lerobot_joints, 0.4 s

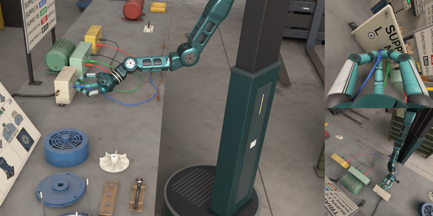R joints -54 20 68 40 -38 27, 439 515 49, 73 64 -25, 66 -57 49, 6, tips 0 -10 152, 12 7 150, -8 5 152. Torso joints 713. Base. Camera -839 1388 815, 58 -65 -49, -72 -69 5
{"j1.pos": -53.9, "j2.pos": 19.6, "j3.pos": 67.7, "j4.pos": 40.2, "j5.pos": -38.0, "j6.pos": 27.4, "grip.pos": 4, "thumb_x.pos": 0.0, "thumb_y.pos": -10.5, "thumb_z.pos": 151.6, "index_x.pos": 11.8, "index_y.pos": 6.8, "index_z.pos": 150.5, "middle_x.pos": -8.5, "middle_y.pos": 4.9, "middle_z.pos": 151.8, "t1.pos": 712.6, "forward.pos": 0.0, "left.pos": 0.0, "turn_left.pos": 0.0}

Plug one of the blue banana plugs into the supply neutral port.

{"j1.pos": -53.6, "j2.pos": 22.0, "j3.pos": 63.9, "j4.pos": 41.7, "j5.pos": -37.0, "j6.pos": 25.5, "grip.pos": 12, "thumb_x.pos": 0.0, "thumb_y.pos": 11.7, "thumb_z.pos": 137.8, "index_x.pos": -14.4, "index_y.pos": -8.5, "index_z.pos": 131.6, "middle_x.pos": 19.9, "middle_y.pos": -11.6, "middle_z.pos": 129.5, "t1.pos": 712.5, "forward.pos": 0.0, "left.pos": 0.0, "turn_left.pos": 0.0}
